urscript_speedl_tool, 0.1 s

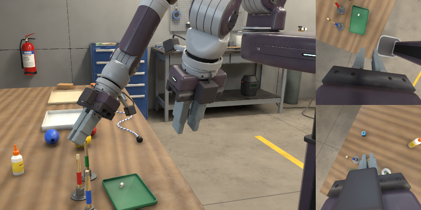R -190 269 681, -47 74 -48, -71 0 71, 9. L 56 200 586, -15 94 31, 90 0 43, 24. Camera 422, 0 27 96, 100 0 0

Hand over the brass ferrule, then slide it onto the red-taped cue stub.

speedl(in_tool([-0.018, -0.001, 0.010, -0.02, -0.03, -0.02]), a=5) # right
rq_move(255) # right
speedl(in_tool([0.000, 0.000, 0.000, 0.00, 0.00, 0.00]), a=5) # left
rq_move(189) # left
